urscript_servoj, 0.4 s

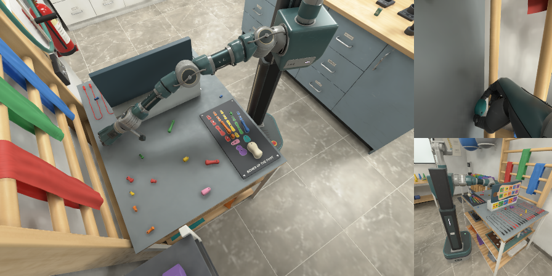R joints 61 78 -125 24 85 -18 15, 213 -945 814, -50 -52 -69, 72 -70 1, 21, tips 15 20 124, 15 69 125, 7 44 72, -10 40 64, -21 39 58. Torso joints 639. Base. Camera 781 -508 1692, -48 6 -88, 16 99 -2
servoj([1.0681, 1.3692, -2.1807, 0.4114, 1.4795, -0.3194, 0.2612])
rq_move(199)
set_thumb([0.015, 0.020, 0.124])
set_index([0.015, 0.069, 0.125])
set_middle([0.007, 0.044, 0.072])
set_ring([-0.010, 0.040, 0.064])
set_little([-0.021, 0.039, 0.058])
set_torso([0.639])
set_base([0.000, 0.000, 0.0000])

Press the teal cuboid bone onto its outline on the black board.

servoj([1.2096, 1.4214, -2.1869, 0.4923, 1.3241, -0.3843, 0.3108])
rq_move(239)
set_thumb([0.016, 0.033, 0.122])
set_index([0.016, 0.057, 0.122])
set_middle([0.007, 0.044, 0.067])
set_ring([-0.010, 0.040, 0.059])
set_little([-0.020, 0.039, 0.055])
set_base([0.000, 0.000, -0.0001])
